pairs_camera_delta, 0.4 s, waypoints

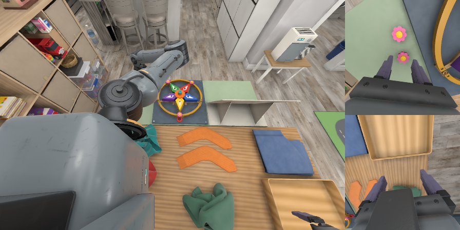R 478 422 413, 14 43 89, 5 90 -44, 94. L -204 -198 926, 0 45 89, 80 54 -27, 50. Base. Head 86 63. Camera 781, 0 -45 -89

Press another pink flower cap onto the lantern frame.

R: position x=+0 y=+0 z=+0 | L: position x=+1 y=+14 z=+26
